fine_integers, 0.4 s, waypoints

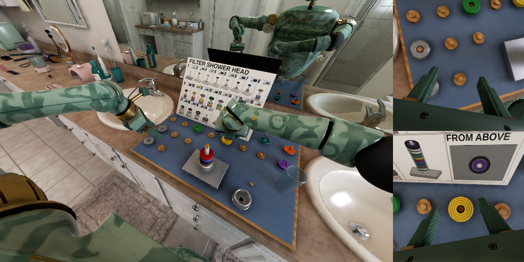R 580 74 69, 47 8 -88, 15 -99 -1, 64. L 431 342 120, 40 -27 -88, -53 -85 2, 64. Base. Camera 157 34 492, 64 29 -71, 42 -91 0
57995,7406,6930,-29983,-2271,-7515,6392,43112,34181,12014,27953,-7929,7074,6368,0,0,0

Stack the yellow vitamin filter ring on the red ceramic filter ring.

57964,7379,6873,-29981,-2269,-7516,6392,43532,41008,6804,28986,-5383,7439,6368,0,2,1
